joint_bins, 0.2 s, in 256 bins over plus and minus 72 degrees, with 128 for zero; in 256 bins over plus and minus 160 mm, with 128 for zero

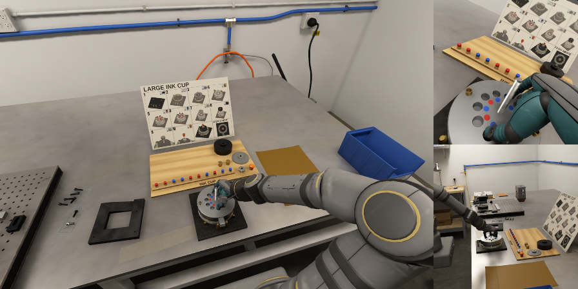R joints 97 27 87 141 35 5 -44, 416 27 63, 1 40 -92, 100 -1 0, 31, tips 13 9 105, 12 68 105, 6 38 53. Torso joints 579. Base. Camera 21 136 661, 73 -21 -65, -27 -96 0

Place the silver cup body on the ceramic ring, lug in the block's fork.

126 130 126 129 127 126 127 51 128 128 128 128 128 128 128 128 128 128 128 128 128
